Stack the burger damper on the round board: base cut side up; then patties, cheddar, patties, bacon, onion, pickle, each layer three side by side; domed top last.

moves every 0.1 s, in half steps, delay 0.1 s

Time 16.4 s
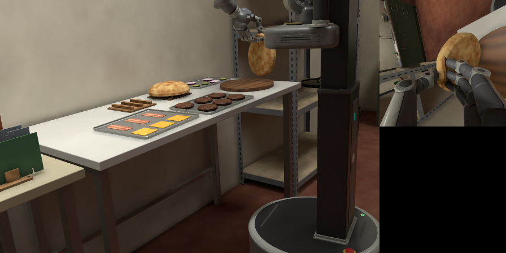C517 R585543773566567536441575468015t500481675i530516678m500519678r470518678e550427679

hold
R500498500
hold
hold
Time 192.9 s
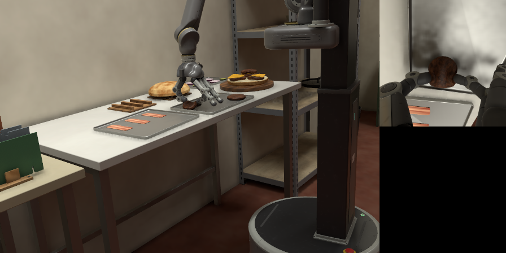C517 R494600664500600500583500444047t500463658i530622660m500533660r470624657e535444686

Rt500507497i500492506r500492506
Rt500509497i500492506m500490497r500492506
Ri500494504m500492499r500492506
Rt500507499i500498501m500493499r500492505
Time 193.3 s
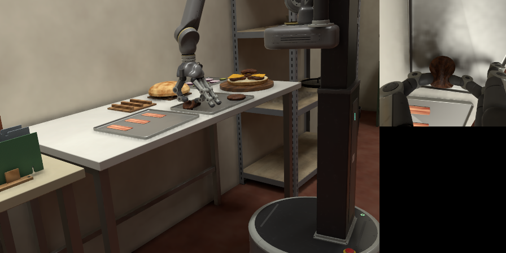C517 R494600664500600500583500444031t500469656i530611668m500523656r470615664e535444686

Rt500506499m500493499r500492505
R500504500t500506499i500503498m500493499r500492505
R500506500t500506499m500493499r500492505
R500506500498500499500t500506499i500504497m500494500r500492504
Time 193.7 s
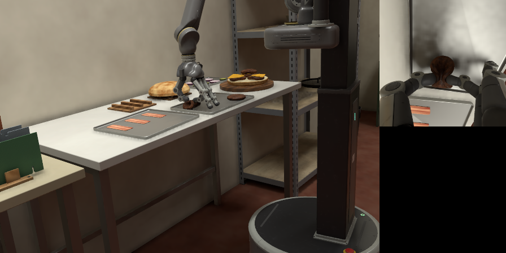C517 R494600664500600500583500444020t500474656i530604673m500517656r470605671e535444686

R502508501t500506499m500494500r500494503
R502510501498500496500t500506499r500495502
Rt500506499m500495500r500496502
R502510501498500496500t500506499m500495500
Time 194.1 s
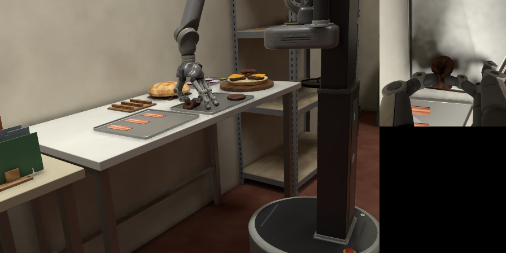C517 R493600664501600499583499445012t500477655i530602674m500513655r470597675e534445687

R502512501498500496500t500506499m500494499
R502512501499500495500t500506499
R500512500497500494500m500494499
R503514499t500505499
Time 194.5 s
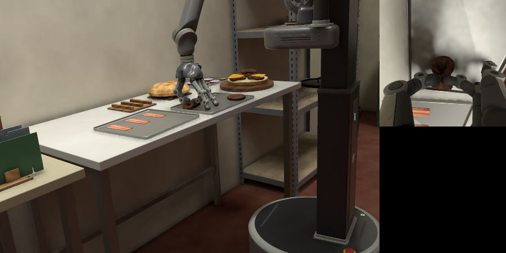C517 R493601664503600498583496445007t500480655i530602674m500511655r470594677e534446689

R503514502498500496500t500505500
R503512499
R503512499499500497500t500505500m500494500
R503514499499500497500
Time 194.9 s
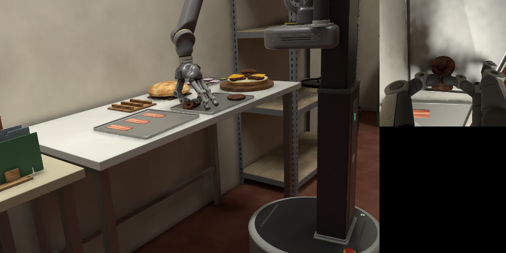C517 R493602664506600496583493445005t500482655i530602674m500510655r470594677e533448692

R503514499498500496500
Rt500505500m500493499
hold
hold
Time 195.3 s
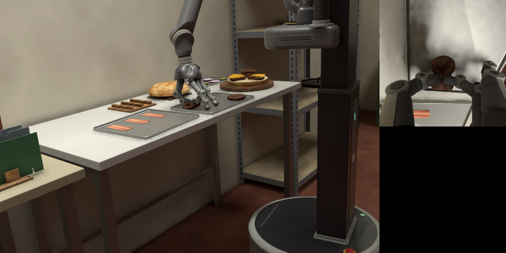C517 R493602664507600495583492445004t500483655i530602674m500510656r470594677e533449693

hold
R504512500t500505499
R504510500m500493498
R504506500
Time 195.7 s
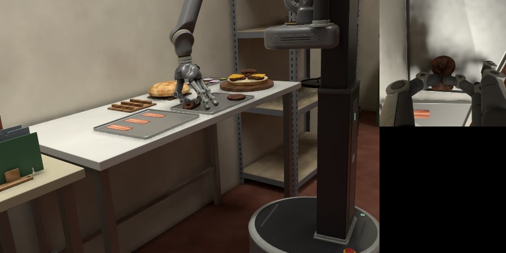C517 R493602664507600495583491445002t500484655i530602674m500510656r470594677e533449693

R504504500
R503502499
R503500499
R502498501t500505499m500492497
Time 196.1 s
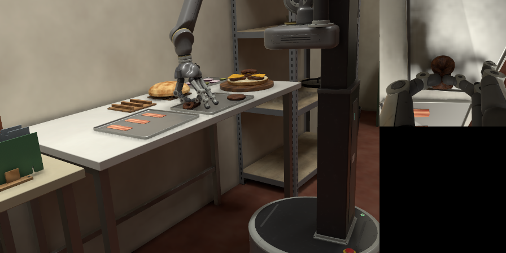C517 R493601664507600495583491445002t500484655i530602674m500509657r470594677e534448693

R502492501500500500500
R503480499503500506500
R504466498507500511500t500506498m500492497
R504444500508502509500
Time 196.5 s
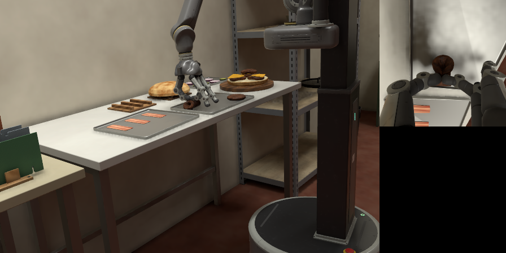C517 R494597664504600497583495445000t500485656i530602674m500507657r470594677e535445692

R507428508506504506500t500506498m500494498
R516424528501508503500i500506496
R529432546500514500500
R521462535t500506498m500493497
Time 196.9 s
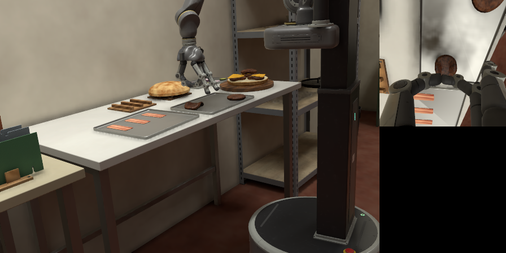C517 R496582668500600500581500441000t500487656i530602674m500505657r470594677e546433690

R507490511498504499500
Rm500492497
R498502499501500498500i500505497m500492497r500499500
Rt500501499i500501500m500498500r500494502
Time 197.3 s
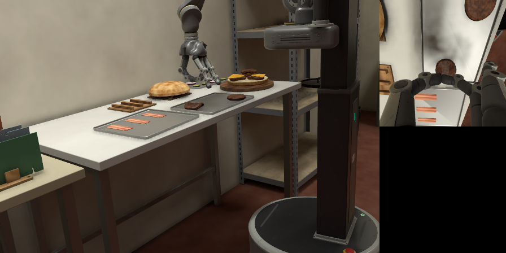C517 R498579671500600500579500438000t500487657i530602674m500506658r470594677e551429692

Rt500500499i500505497m500501501r500501499
Ri500506496r500508496
R500500500t500495504i500508495m500506505r500513494
R501500498500502500500t500479514i500510493m500524514r500520489
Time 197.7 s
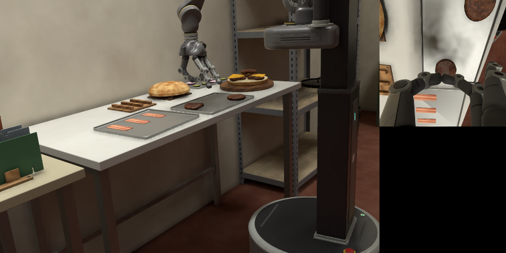C517 R498579671500600500579500438000t500486658i530608670m500507659r470597675e551429692

R499500497500506500500t500464517i500514488m500538516r500517490
R499502497500506500500t500462513m500539512r500516489
R499502497500508500500i500509493m500527506r500513490
R500502496500508500500
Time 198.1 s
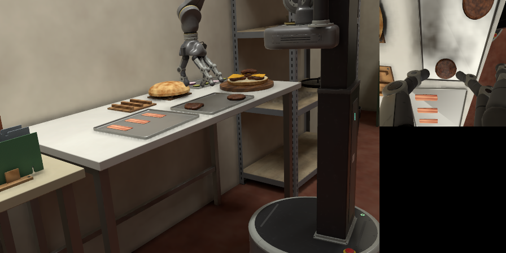C517 R498579670501600500576500435072t500452675i530621659m500547677r470618662e551429691

R500502493500510500500t500496499
R500502493500512500500m500501500
R499504495500514500500
R499504495500514500500
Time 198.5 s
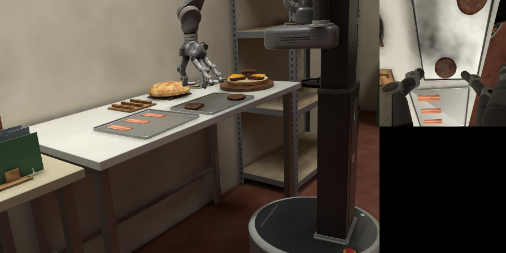C517 R498579669501600500570500429088t500443676i530625657m500555678r470624657e550429690

R498504492500516500500
R499504490500518500500
R499504490500518500500
R498504492500518500500
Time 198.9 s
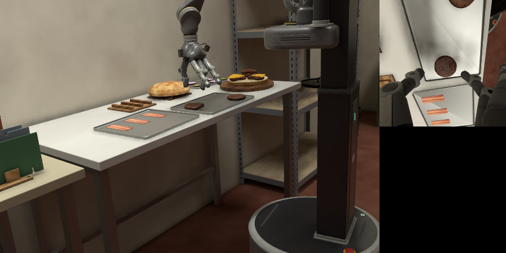C517 R497580667501600500560500420088t500443676i530625657m500555678r470624657e549429688

R498504492500516500500
R499504490499516502500
R501502491499518502500
R500502493500516500500
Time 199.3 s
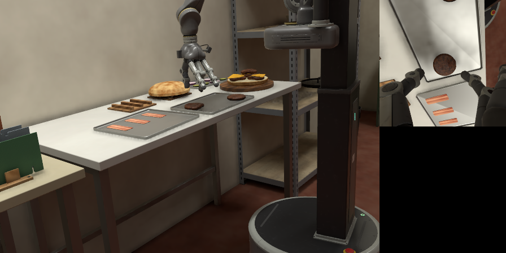C517 R497581665500600500549500413088t500443676i530625657m500555678r470624657e548430685

R499504495500514500500
R498504492500514500500
R500504493500512500500
R500504496500510500500
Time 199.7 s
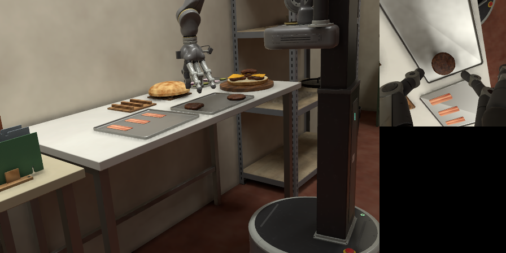C517 R497582663500600500539500408088t500443676i530625657m500555678r470624657e547430683

R499504497500508500500
R499504497500506500500
R499502497500506500500
R499502497
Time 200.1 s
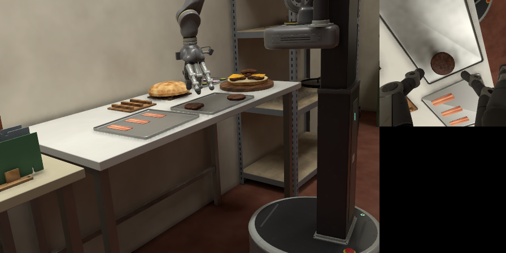C517 R497583662500600500533500406088t500443676i530625657m500555678r470624657e546430682

R499500497500502500500
R500500500
hold
hold
R500520500502504501500
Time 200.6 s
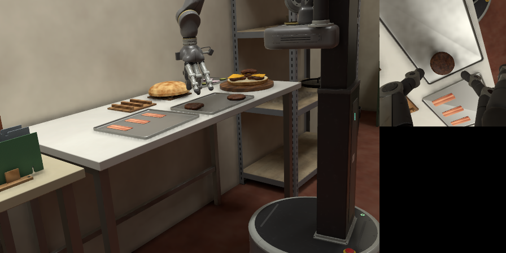C517 R496583662500600500532500405088t500443676i530625657m500555678r470624657e546431681

R498544499502508501500
R498562499500508500500
R498566499500508500500
R500552500
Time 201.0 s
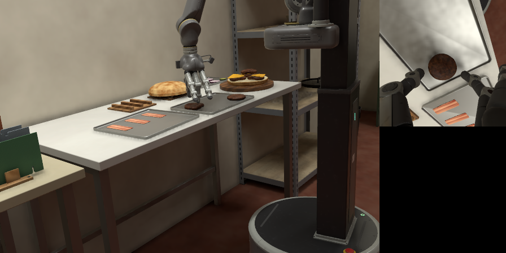C517 R496594662500600500527500404088t500443676i530625657m500555678r470624657e540436680

R500534500
R503516499
hold
hold
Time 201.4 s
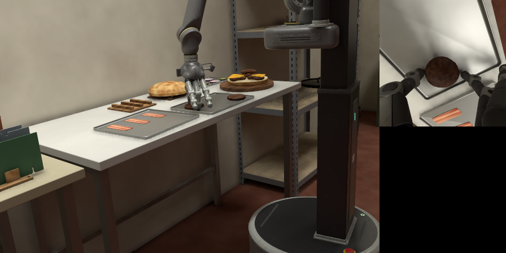C517 R496600662500600500526500403088t500443676i530625657m500555678r470624657e535441678

R500500500t500505500m500495500
hold
Rt500505500m500495500
Rt500505500m500495500
Rt500505499m500495499
Rt500505498m500495499
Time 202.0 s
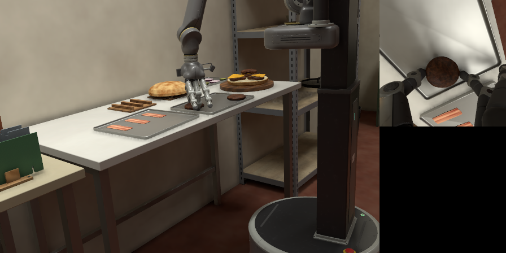C517 R496600662500600500526500403078t500448676i530625657m500550678r470624657e535441678

Rt500505496m500495496
Rt500507493m500493493
Rt500506493m500493493
Rt500506492m500493492
Rt500506493m500493493
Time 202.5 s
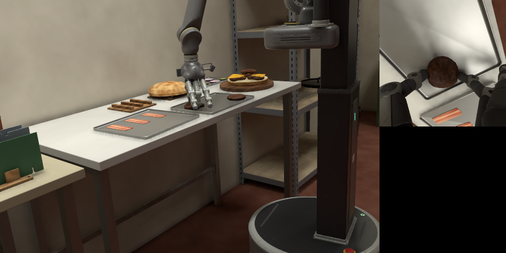C517 R496600662500600500526500403066t500454670i530625657m500544671r470624657e535441677

Rm500493493
Rt500504497m500493493
Rt500503497m500493495
Rt500503497m500494497
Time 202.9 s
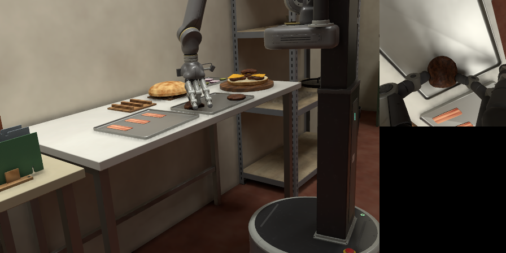C517 R496600662500600500526500403055t500459663i530625657m500538663r470624657e535441677

Rt500504496m500494499
Rt500504497
Rt500504499
Rt500504500m500495500
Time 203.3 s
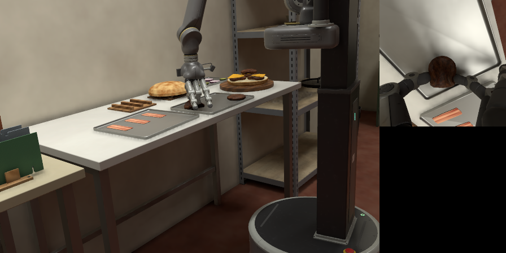C517 R496600662500600500526500403048t500462658i530625657m500534661r470624657e535441677

Rt500504500m500494499
Rt500504500m500499499
hold
Rt500503500
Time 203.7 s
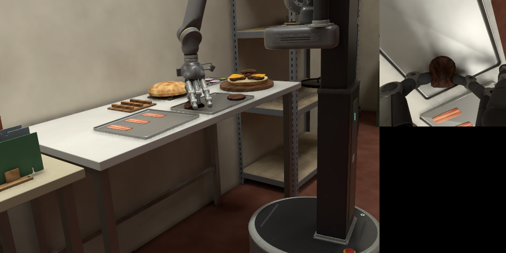C517 R496600662500600500526500403044t500465658i530625657m500532660r470624657e535441677

Rt500506500m500499500
Rt500507500m500499500
hold
Rt500500499m500497499
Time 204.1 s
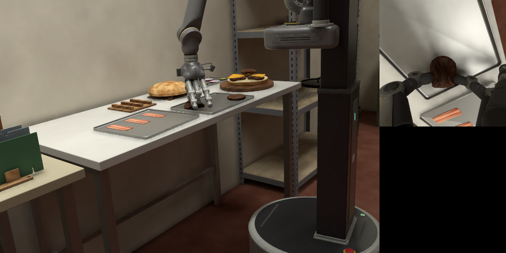C517 R496600662500600500525500403042t500469658i530625657m500534660r470624657e535441678

Rt500502498i500495504m500492497r500498502
R500502500t500504498i500493506m500488496r500494506
Rt500506498i500492506m500488496r500492507
Rt500506498i500492506m500490497r500492506
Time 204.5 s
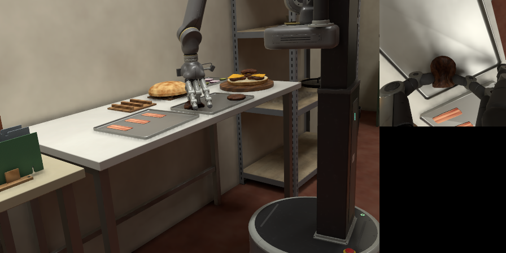C517 R496600662500600500525500403036t500470657i530621660m500530658r470622659e535441678

Rt500506498i500492506m500492498r500492506
Rt500505499i500492505r500492506
Rt500505499i500492505m500494499r500492505
Rt500505499i500492505m500494499r500493504
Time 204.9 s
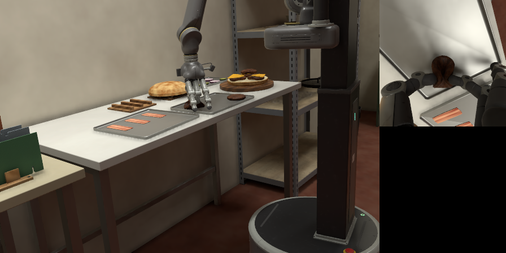C517 R496600662500600500526500403024t500475655i530611667m500522656r470612667e535441678

R500504500t500505499i500492505m500494499
Rt500506500i500492505m500494500r500494503
R502506501498500499500i500491504r500493504
R502508501t500505499m500494499r500493503
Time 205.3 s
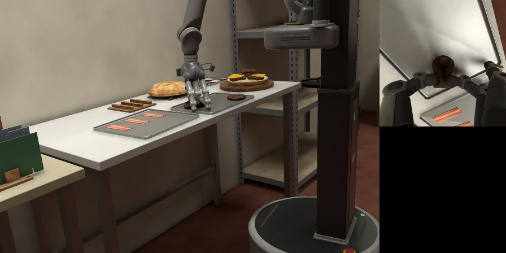C517 R496600662500600500526500403017t500478655i530601673m500519656r470604672e535441678

R499510502497500498500t500505499i500496502m500494499r500495502
R500510500496500500500t500505499m500494499r500496501
R502510501496500500500t500505499m500494499r500497501
R502510501497500498500m500494499
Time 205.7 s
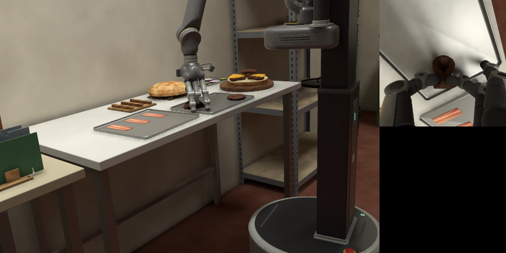C517 R496600662500600498525498403013t500481655i530595676m500517656r470596675e535442680

R500512500495500497500t500505500
R500512500m500493499
R502512501496500500500
R501512498t500504500
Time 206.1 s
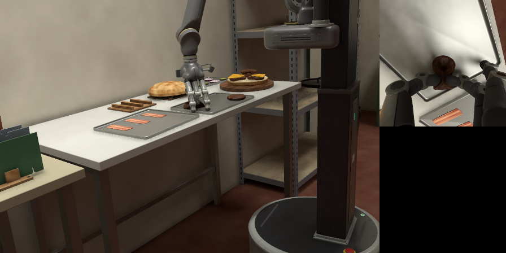C517 R496601662501600495525495403010t500483655i530595676m500516656r470595676e534443684

R500514500497500498500
Rt500504500
hold
R501512498498500499500m500493499
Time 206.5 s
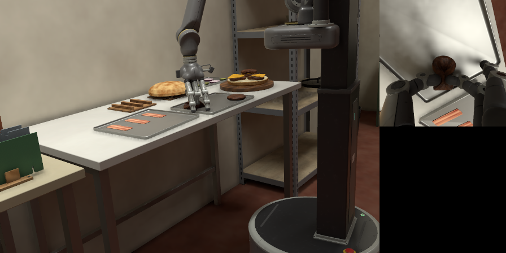C517 R496602662502600493525493404009t500484655i530595676m500516656r470595676e534444687

hold
R502512501t500504500
hold
hold
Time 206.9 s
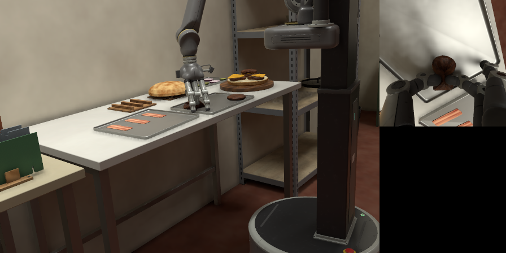C517 R496602662502600492525492404008t500485655i530595676m500516657r470595676e534445688

Rm500493498
hold
hold
R501508498
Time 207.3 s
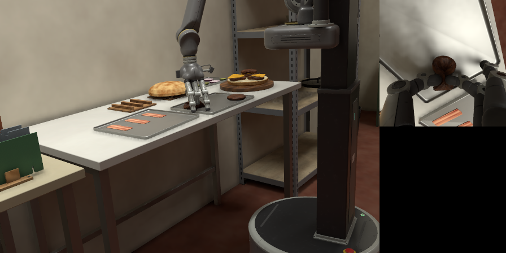C517 R496602662502600492525492404007t500485655i530595676m500515656r470595676e534445688

hold
R502506501
R502502501
R501500498
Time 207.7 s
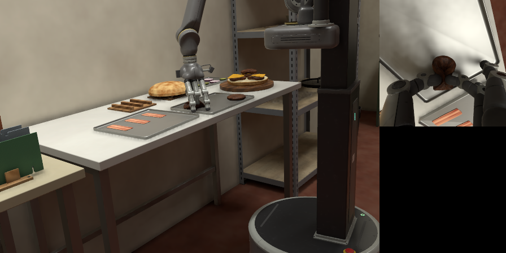C517 R496601662502600492525492404007t500485655i530595677m500515656r470595676e535444688

R501500498t500504499m500493498
R500496500m500492498
R500490500
R501480498506500501500t500505499
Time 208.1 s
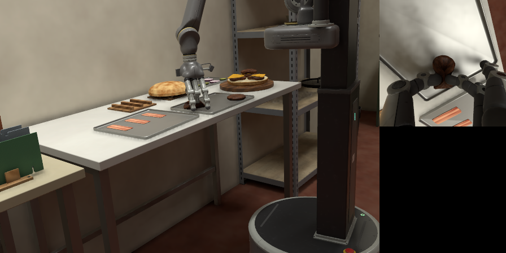C517 R496600662502600492525492404007t500485655i530595676m500515657r470595676e535443688

R501464498513500505500m500492497
R503444499513500505500t500506498m500491496
R506428506508500502500
R515424530503502499500t500506498m500491496
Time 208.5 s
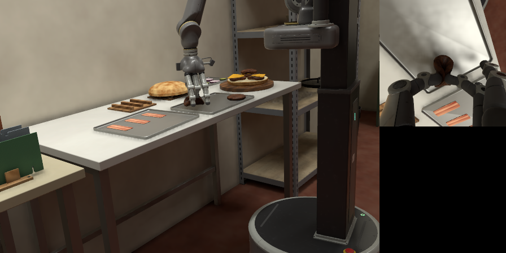C517 R496592662500600499525499403005t500486657i530595677m500514658r470595676e540436681

R527430550501506498500t500506497
R542452568501508498500m500491496
R550476582500508500500t500507497
R552488590500508500500m500490495
